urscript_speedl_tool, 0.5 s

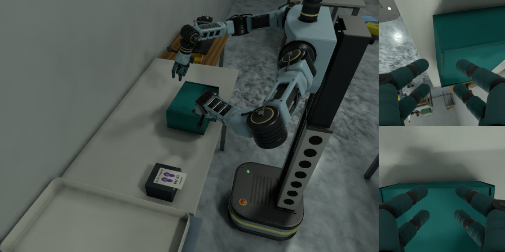R -58 733 1182, -25 97 2, 35 7 93, 33, tips 18 -25 131, 19 25 131, -19 25 131, -19 -25 131. L 68 774 928, 4 77 63, -92 -22 32, 33, tips 19 25 131, 19 -24 131, -19 -24 131, -19 24 131. Base. Camera 1709, 0 68 74, 100 1 0

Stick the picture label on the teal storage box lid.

speedl(in_tool([-0.002, -0.026, -0.010, -0.05, 0.01, -0.04]), a=5) # right
rq_move(179) # right
set_thumb([0.000, 0.000, 0.000]) # right
set_index([0.000, 0.000, 0.000]) # right
set_middle([0.000, 0.000, 0.000]) # right
set_ring([0.000, 0.000, 0.000]) # right
speedl(in_tool([0.207, -0.035, -0.182, -0.82, 0.37, -0.13]), a=5) # left
rq_move(178) # left
set_thumb([0.000, 0.000, 0.000]) # left
set_index([0.000, 0.000, 0.000]) # left
set_middle([0.000, 0.000, 0.000]) # left
set_ring([0.000, 0.000, 0.000]) # left
set_base([0.000, 0.000, 0.000])
